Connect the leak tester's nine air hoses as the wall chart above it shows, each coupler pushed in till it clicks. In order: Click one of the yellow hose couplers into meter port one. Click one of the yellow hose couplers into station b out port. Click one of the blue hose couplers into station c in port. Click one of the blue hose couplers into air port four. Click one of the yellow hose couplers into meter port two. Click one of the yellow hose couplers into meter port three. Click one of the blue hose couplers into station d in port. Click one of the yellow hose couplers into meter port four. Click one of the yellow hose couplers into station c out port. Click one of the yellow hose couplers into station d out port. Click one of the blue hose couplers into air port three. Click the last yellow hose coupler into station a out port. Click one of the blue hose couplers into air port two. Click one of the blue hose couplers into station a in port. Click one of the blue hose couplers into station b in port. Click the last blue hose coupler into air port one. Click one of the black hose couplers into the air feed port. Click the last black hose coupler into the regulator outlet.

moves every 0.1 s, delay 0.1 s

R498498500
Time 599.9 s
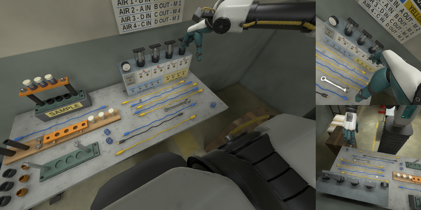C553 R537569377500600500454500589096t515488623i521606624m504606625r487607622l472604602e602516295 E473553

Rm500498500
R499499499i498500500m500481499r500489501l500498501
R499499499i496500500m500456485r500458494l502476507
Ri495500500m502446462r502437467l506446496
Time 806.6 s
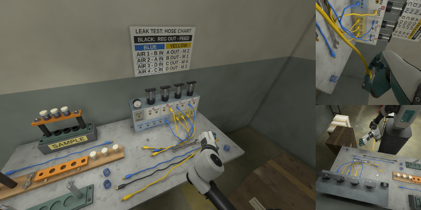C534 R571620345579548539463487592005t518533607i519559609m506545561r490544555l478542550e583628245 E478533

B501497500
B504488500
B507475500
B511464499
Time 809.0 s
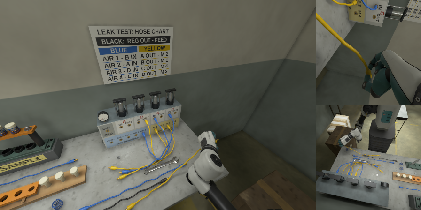C534 R571620345579548539463487592004t517533607i519559609m506545562r490543556l478542551e583628245 E478533

R497499504497497499500
R494498509494494497500
R490496517489488495500
R487496524485483494500
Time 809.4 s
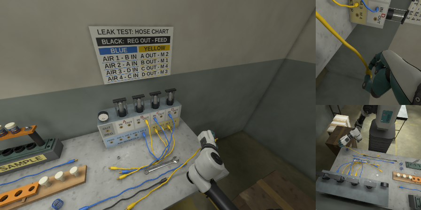C534 R570620347578548540459491591004t517533607i519559609m506545562r490543556l478542551e583627247 E478533

R486495530482480494500t502513494i503485490
R486496532481478495500t502515492i503482488
R486495531481477497500t502518489i505480486
R486495528481477498500t502521487i505478484
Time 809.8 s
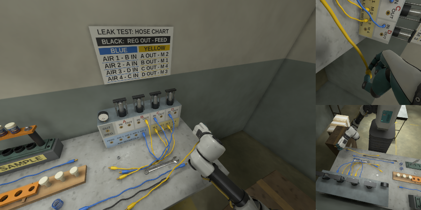C534 R565619358571552548438515577005t518533607i518559609m506545562r490543556l478542551e592620262 E478533

R485495526481476499500t503523485i506477482
R484495524482476500500t502526483i506475479
R484494523484475502500
R484495522486474505500
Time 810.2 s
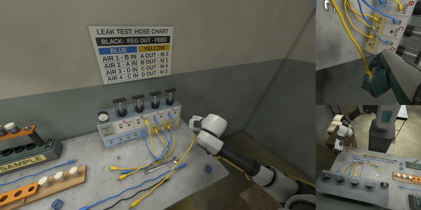C534 R560618369556563554418533546005t519532607i518558609m506545563r490543556l478542551e604600278 E478533

R484494521489473508500
R484494519492473511500
R484494518496473513500
R484495517499474515500
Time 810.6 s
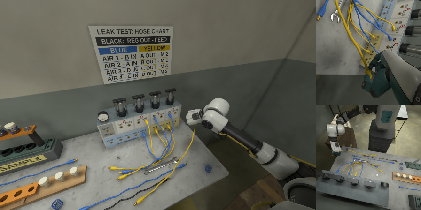C534 R553617377529576558405531508004t519533607i518558609m506545563r490543556l478542551e605591286 E478533

R484495516502475517500
R484496515505477519500
R486500515508481519500
R488507514509485517500
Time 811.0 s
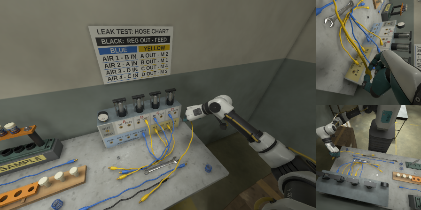C534 R546615384491577563404509475004t519533607i518558609m506545563r490543556l478542551e603590290 E478533

R490520514507490512500t501522485i505478483r500500499
R492533512504495507500t500518489i504481487m500500498r500501498l500500499
R492541510t499514492i503485490
R494544509t499512493i503486491m500500499r500500499
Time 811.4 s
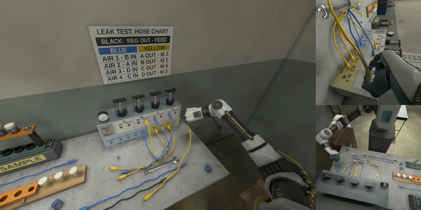C534 R541623390468567567408495461005t519533607i518558609m506545562r490544555l478542551e596598293 E478533

R493545510t499513492i503485490m500500501
R493544510t500516490i504483488r500499501
R491539510t501519489i505481486l501500501
R489532511t502521487i505478484m500500501
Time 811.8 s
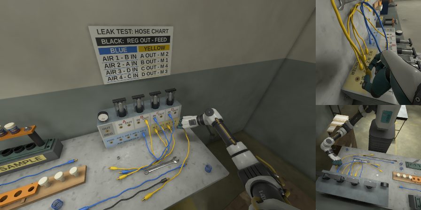C534 R538641394467566567408494460005t518533607i519559609m506545562r490543555l477542550e584609295 E478533

R489523512t502523485i506477482
R490515512t502526482i506475479
R493506509
R495501506t502524484i506476481
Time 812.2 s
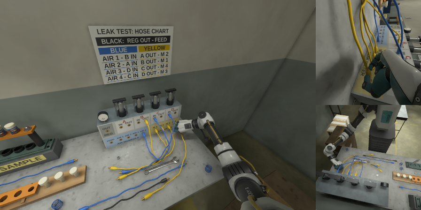C534 R535653399467566567408494460005t518533607i518559609m506545563r490543555l478542551e573612300 E478533

Rt501520487i504479484m500500499r499501499l500500499
Rt501516491i504482488m500501498
Rt500511494i503486491
Rm500499500
